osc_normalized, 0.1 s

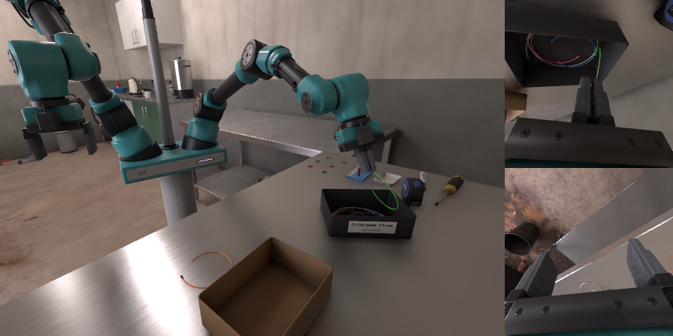R 551 -328 203, 0 0 -100, 20 98 0, 94. L 891 301 133, 43 4 -90, 48 84 26, 2. Camera 1243 -209 363, -82 44 -37, 49 87 -4

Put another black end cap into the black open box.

[0.000, 0.000, 0.000, 0.000, 0.000, 0.000, -1.00, -0.007, -0.031, -0.089, -0.004, 0.041, 0.000, 1.00]
